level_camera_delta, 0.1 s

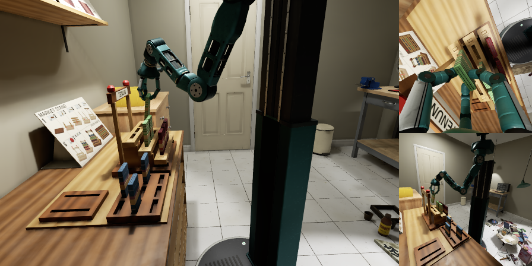R -250 169 1052, -18 98 12, 51 20 -84, 25, tips 0 -24 152, 13 8 151, -21 12 153. Base. Camera 472, -1 32 95, 100 3 0

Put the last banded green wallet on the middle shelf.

R516517509495500496485t500504499i490493494m507496497 B500500500
